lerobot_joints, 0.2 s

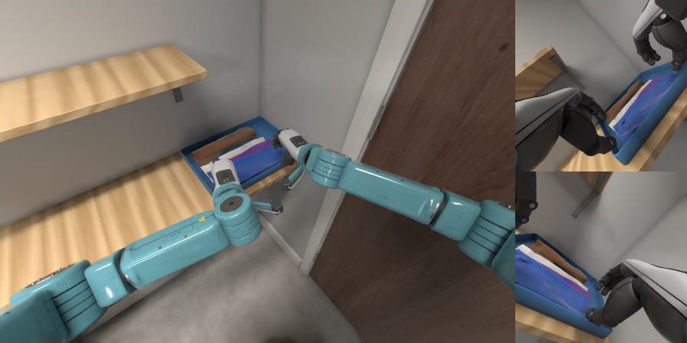R joints 53 36 -66 95 0 -43 64, 625 -133 98, 48 12 -87, 84 21 49, 37, tips 15 21 124, 21 73 125, 4 73 125. L joints 46 9 -71 98 -25 -94 80, 536 29 97, 48 12 -87, -84 -21 -50, 37, tips 15 -21 124, 21 -73 125, 4 -73 125. Torso joints 327. Base. Camera 140 -9 562, 67 -8 -74, -12 -99 0
{"right_j1.pos": 53.4, "right_j2.pos": 36.2, "right_j3.pos": -66.2, "right_j4.pos": 94.9, "right_j5.pos": 0.3, "right_j6.pos": -42.8, "right_j7.pos": 64.4, "right_grip.pos": 38, "right_thumb_x.pos": 15.3, "right_thumb_y.pos": 21.0, "right_thumb_z.pos": 124.2, "right_index_x.pos": 21.1, "right_index_y.pos": 72.9, "right_index_z.pos": 125.2, "right_middle_x.pos": 4.3, "right_middle_y.pos": 72.9, "right_middle_z.pos": 125.3, "left_j1.pos": 46.5, "left_j2.pos": 9.2, "left_j3.pos": -71.3, "left_j4.pos": 98.0, "left_j5.pos": -25.5, "left_j6.pos": -93.6, "left_j7.pos": 79.6, "left_grip.pos": 38, "left_thumb_x.pos": 15.3, "left_thumb_y.pos": -20.8, "left_thumb_z.pos": 124.3, "left_index_x.pos": 21.2, "left_index_y.pos": -72.5, "left_index_z.pos": 125.2, "left_middle_x.pos": 3.9, "left_middle_y.pos": -72.6, "left_middle_z.pos": 124.9, "t1.pos": 327.4, "forward.pos": 0.0, "left.pos": 0.0, "turn_left.pos": 0.0}

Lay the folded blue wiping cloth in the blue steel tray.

{"right_j1.pos": 46.0, "right_j2.pos": 37.1, "right_j3.pos": -62.9, "right_j4.pos": 101.6, "right_j5.pos": -11.1, "right_j6.pos": -45.7, "right_j7.pos": 69.6, "right_grip.pos": 38, "right_thumb_x.pos": 15.2, "right_thumb_y.pos": 21.2, "right_thumb_z.pos": 124.2, "right_index_x.pos": 21.1, "right_index_y.pos": 72.8, "right_index_z.pos": 125.2, "right_middle_x.pos": 4.4, "right_middle_y.pos": 73.4, "right_middle_z.pos": 125.4, "left_j1.pos": 44.0, "left_j2.pos": 12.2, "left_j3.pos": -74.7, "left_j4.pos": 102.8, "left_j5.pos": -31.5, "left_j6.pos": -94.3, "left_j7.pos": 81.2, "left_grip.pos": 38, "left_thumb_x.pos": 15.2, "left_thumb_y.pos": -20.6, "left_thumb_z.pos": 124.2, "left_index_x.pos": 20.9, "left_index_y.pos": -72.7, "left_index_z.pos": 125.3, "left_middle_x.pos": 4.0, "left_middle_y.pos": -72.5, "left_middle_z.pos": 124.8, "t1.pos": 327.4, "forward.pos": -0.2, "left.pos": 0.0, "turn_left.pos": 0.0}
